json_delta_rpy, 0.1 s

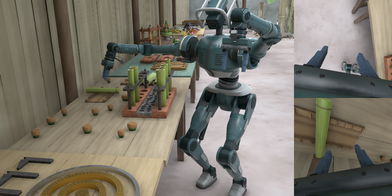R 458 -608 884, 30 -17 -94, 49 87 0, 60. L 585 378 1075, 18 -1 -98, 3 -100 2, 77. Base. Camera 1745 952 1350, -70 -65 -30, -67 74 -5

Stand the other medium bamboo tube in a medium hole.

{"right": {"position": {"x": -3.8, "y": -6.0, "z": -6.8}, "rotation": {"roll": 1.2, "pitch": 1.9, "yaw": -3.6}}}
